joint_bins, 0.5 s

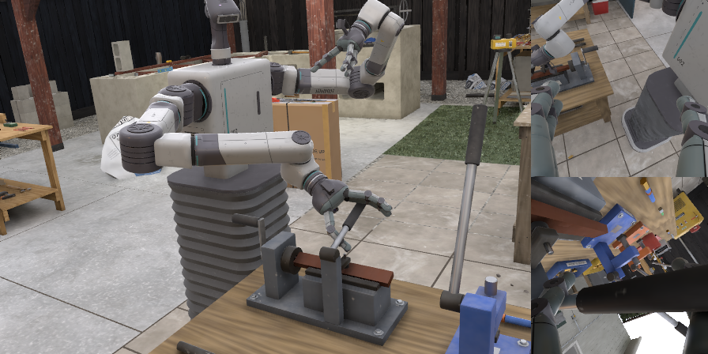R joints 80 66 -86 107 -157 58 -161, 665 -368 217, 85 -23 -47, 46 76 46, 110, tips 0 -60 148, 12 66 147, -12 68 146. L joints 78 40 -46 100 -54 93 -136, 379 57 515, -31 -72 -62, -92 40 -1, 126, tips 0 75 145, 12 -74 147, -12 -74 147. Torso joints 347. Camera 1111 -1354 704, -55 77 -31, 83 56 -9

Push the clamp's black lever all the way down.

127 158 135 159 143 119 142 233 128 119 126 128 130 127 128 128 128 128 128 128 129 128 128 129 255 128 128 128 128 128 128 128 128 128 128
